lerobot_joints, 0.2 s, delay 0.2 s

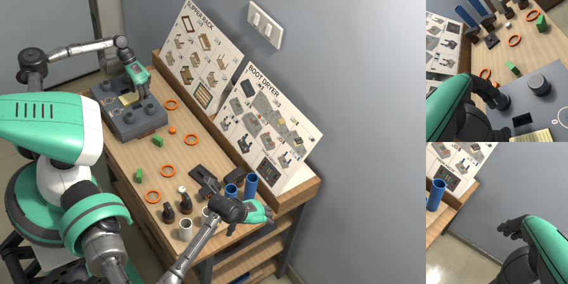R joints 57 105 -21 115 100 -75 20, 431 -411 1105, 0 0 -100, 100 0 0, 96, tips 15 -12 123, 21 106 124, 4 106 125, -13 107 122, -28 104 102. L joints 112 79 -105 88 127 -75 -75, 482 380 914, 1 2 -100, -21 98 1, 37, tips 15 -20 124, 24 -72 125, 6 -72 125, -10 -40 66, -21 -39 59. Torso joints 202. Base. Camera -104 -943 2378, 38 51 -77, 84 -54 5
{"right_j1.pos": 57.1, "right_j2.pos": 105.3, "right_j3.pos": -20.9, "right_j4.pos": 115.1, "right_j5.pos": 99.5, "right_j6.pos": -74.6, "right_j7.pos": 19.7, "right_grip.pos": 100, "right_thumb_x.pos": 14.9, "right_thumb_y.pos": -12.0, "right_thumb_z.pos": 123.1, "right_index_x.pos": 21.1, "right_index_y.pos": 105.6, "right_index_z.pos": 124.2, "right_middle_x.pos": 3.9, "right_middle_y.pos": 106.3, "right_middle_z.pos": 125.3, "right_ring_x.pos": -12.5, "right_ring_y.pos": 106.7, "right_ring_z.pos": 121.6, "right_little_x.pos": -28.2, "right_little_y.pos": 104.4, "right_little_z.pos": 102.2, "left_j1.pos": 112.0, "left_j2.pos": 78.8, "left_j3.pos": -104.6, "left_j4.pos": 87.8, "left_j5.pos": 127.1, "left_j6.pos": -75.1, "left_j7.pos": -75.0, "left_grip.pos": 38, "left_thumb_x.pos": 14.7, "left_thumb_y.pos": -20.2, "left_thumb_z.pos": 124.1, "left_index_x.pos": 23.8, "left_index_y.pos": -71.9, "left_index_z.pos": 125.0, "left_middle_x.pos": 6.1, "left_middle_y.pos": -71.9, "left_middle_z.pos": 125.0, "left_ring_x.pos": -10.2, "left_ring_y.pos": -40.2, "left_ring_z.pos": 65.9, "left_little_x.pos": -21.1, "left_little_y.pos": -38.8, "left_little_z.pos": 59.2, "t1.pos": 201.8, "forward.pos": 0.0, "left.pos": 0.0, "turn_left.pos": 0.0}

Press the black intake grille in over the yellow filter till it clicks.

{"right_j1.pos": 57.2, "right_j2.pos": 105.3, "right_j3.pos": -20.9, "right_j4.pos": 115.1, "right_j5.pos": 99.6, "right_j6.pos": -74.6, "right_j7.pos": 19.7, "right_grip.pos": 100, "right_thumb_x.pos": 14.9, "right_thumb_y.pos": -12.0, "right_thumb_z.pos": 123.1, "right_index_x.pos": 21.1, "right_index_y.pos": 105.6, "right_index_z.pos": 124.3, "right_middle_x.pos": 3.9, "right_middle_y.pos": 106.3, "right_middle_z.pos": 125.3, "right_ring_x.pos": -12.6, "right_ring_y.pos": 106.7, "right_ring_z.pos": 121.6, "right_little_x.pos": -28.2, "right_little_y.pos": 104.3, "right_little_z.pos": 102.2, "left_j1.pos": 117.0, "left_j2.pos": 79.3, "left_j3.pos": -110.0, "left_j4.pos": 103.0, "left_j5.pos": 117.6, "left_j6.pos": -57.6, "left_j7.pos": -46.2, "left_grip.pos": 32, "left_thumb_x.pos": 15.0, "left_thumb_y.pos": -24.3, "left_thumb_z.pos": 124.1, "left_index_x.pos": 23.3, "left_index_y.pos": -68.9, "left_index_z.pos": 125.2, "left_middle_x.pos": 6.1, "left_middle_y.pos": -69.1, "left_middle_z.pos": 124.8, "left_ring_x.pos": -10.2, "left_ring_y.pos": -39.6, "left_ring_z.pos": 66.2, "left_little_x.pos": -20.8, "left_little_y.pos": -38.7, "left_little_z.pos": 59.3, "t1.pos": 201.5, "forward.pos": 0.2, "left.pos": 0.0, "turn_left.pos": 0.0}
